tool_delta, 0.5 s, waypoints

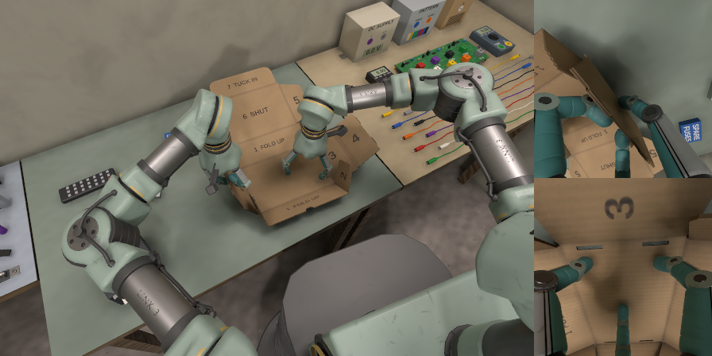R 117 746 500, 0 100 -1, -17 -1 -99, 91, tips 0 -52 146, 46 26 146, -48 28 146. L -95 666 402, 2 100 2, -91 3 -41, 10, tips 0 1 147, 17 -10 108, -16 -10 109. Base. Camera 763, 1 85 52, 100 -1 0

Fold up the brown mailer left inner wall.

R502500510501500500498t500499500i500499501m502499501 L500515508515501500502t500496498i500500501m500500500 B500500500
